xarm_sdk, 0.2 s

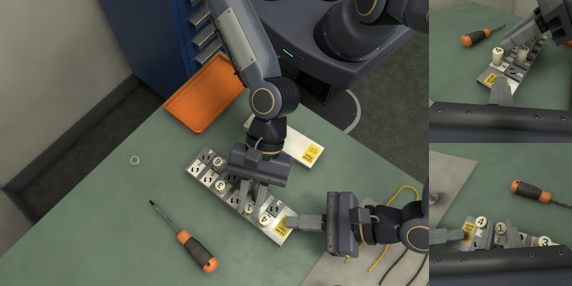R 546 316 65, 58 38 -72, 55 -83 0, 20. L 496 389 36, 58 -66 -47, -75 -66 -1, 0. Camera 671 431 737, -22 -36 -91, -77 63 -7
right.set_servo_cartesian([546.3, 315.7, 65.4, -179.9, -44.1, 33.4])
right.set_gripper_position(151)
left.set_servo_cartesian([495.9, 389.0, 36.3, -179.3, -61.7, -49.4])
left.set_gripper_position(0)

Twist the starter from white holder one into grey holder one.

right.set_servo_cartesian([547.2, 315.7, 65.4, -179.9, -44.0, 43.4])
right.set_gripper_position(0)
left.set_servo_cartesian([494.6, 389.3, 27.5, -179.9, -60.3, -48.8])
left.set_gripper_position(1)
